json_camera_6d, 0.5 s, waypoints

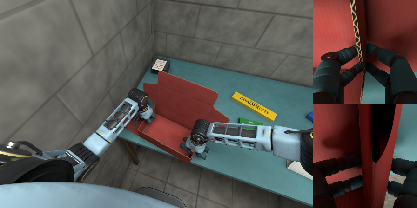R 182 236 697, 5 61 79, 86 37 -35, 7, tips 19 -11 105, 19 13 105, -19 13 105, -19 -9 104. L -51 84 767, 12 51 86, -87 -37 34, 0, tips 18 6 130, 19 -6 130, -19 -7 129, -19 6 128. Base. Head 17 54. Camera 1512, 0 -59 -80
{"right": {"position": [0.182, 0.236, 0.697], "rotation": [0.507, -0.697, 0.507, 0.860, 0.375, -0.345], "gripper": 0.007, "thumb": [0.019, -0.011, 0.105], "index": [0.019, 0.013, 0.105], "middle": [-0.019, 0.013, 0.105], "ring": [-0.019, -0.009, 0.104]}, "left": {"position": [-0.051, 0.084, 0.767], "rotation": [-0.485, 0.780, -0.396, -0.867, -0.369, 0.335], "gripper": 0.000, "thumb": [0.018, 0.006, 0.130], "index": [0.019, -0.006, 0.130], "middle": [-0.019, -0.007, 0.129], "ring": [-0.019, 0.006, 0.128]}, "base": [0.000, 0.000, 0.000], "head": [0.304, 0.936]}

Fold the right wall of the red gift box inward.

{"right": {"position": [0.181, 0.243, 0.706], "rotation": [0.499, -0.700, 0.511, 0.866, 0.384, -0.321], "gripper": 0.001, "thumb": [0.019, -0.010, 0.103], "index": [0.019, 0.005, 0.100], "middle": [-0.019, 0.004, 0.100], "ring": [-0.019, -0.005, 0.101]}, "left": {"position": [-0.050, 0.084, 0.769], "rotation": [-0.486, 0.780, -0.395, -0.866, -0.369, 0.337], "gripper": 0.000, "thumb": [0.017, -0.015, 0.118], "index": [0.020, 0.024, 0.109], "middle": [-0.018, 0.021, 0.110], "ring": [-0.018, -0.021, 0.110]}, "base": [-0.001, 0.000, 0.000], "head": [0.304, 0.936]}
